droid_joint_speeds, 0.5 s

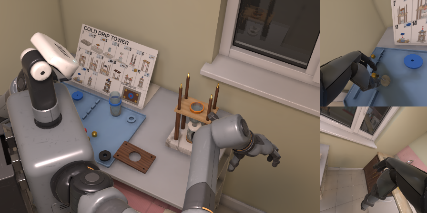R joints 79 94 -65 133 75 -69 64, 542 -224 1338, 0 0 -100, 100 0 0, 96, tips 17 -13 122, 29 106 123, 6 107 125, -18 107 121. L joints -30 32 22 73 4 -48 80, 145 739 864, 0 0 -100, 10 -99 0, 15, tips 17 -25 124, 25 -68 125, 6 -44 75, -13 -40 67. Torso joints 868. Base. Camera -14 -780 2315, 30 62 -72, 91 -40 3

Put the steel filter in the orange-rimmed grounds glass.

[0.00, 0.00, 0.00, 0.00, 0.00, 0.00, 0.00, 0.00, 0.000, 0.000, 0.000, 0.000, 0.000, 0.000, 0.000, 0.000, 0.000, 0.000, 0.000, 0.000, 0.06, -0.02, -0.02, -0.11, -0.05, 0.07, 0.02, 0.85, 0.000, 0.000, 0.000, 0.000, 0.000, 0.000, 0.000, 0.000, 0.000, 0.000, 0.000, 0.000, 0.000, 0.000, 0.000, 0.000]
